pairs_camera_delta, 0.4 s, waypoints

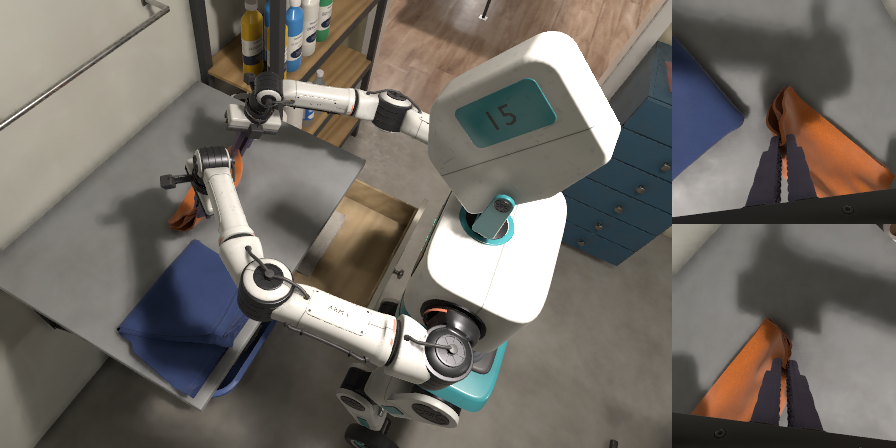R -269 -201 1243, -45 41 79, 87 -1 49, 8. L -335 -34 1125, -35 34 87, -43 -89 17, 8. Base. Camera 1201, 12 -54 -83

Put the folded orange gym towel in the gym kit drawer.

R: position x=+116 y=-15 z=-38 rotation rx=-5.2 ry=-2.0 rz=+3.9 grip=-1 | L: position x=+96 y=-19 z=-37 rotation rx=+4.5 ry=+2.0 rz=+5.8 grip=-3 | base forward=+0 left=+0 turn_left=+0.0
